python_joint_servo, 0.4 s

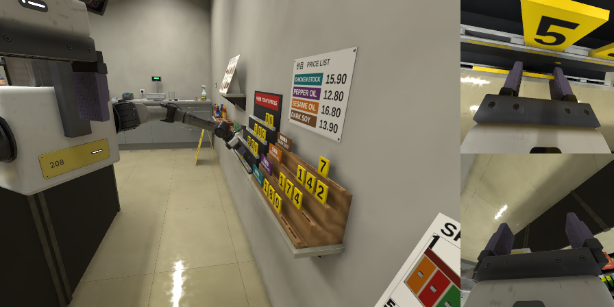R joints 141 41 -123 86 -55 97 -144, 518 -294 421, 0 0 -100, 0 -100 0, 94. L joints 103 107 -117 97 60 -39 37, 367 740 70, 57 35 -74, 52 -85 0, 50. Torso joints 256. Base. Camera 757 -416 454, -35 88 -31, 93 38 2
right.servo_j([2.455, 0.718, -2.148, 1.494, -0.953, 1.695, -2.519])
right.gripper.move(0.094)
left.servo_j([1.802, 1.869, -2.049, 1.688, 1.039, -0.678, 0.646])
left.gripper.move(0.050)
torso.move(0.256)
base.move(0.000, 0.000, 0.000)

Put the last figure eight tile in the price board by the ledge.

right.servo_j([2.457, 0.715, -2.146, 1.487, -0.951, 1.700, -2.521])
left.servo_j([1.816, 1.932, -1.980, 1.790, 1.027, -0.776, 0.640])
torso.move(0.254)
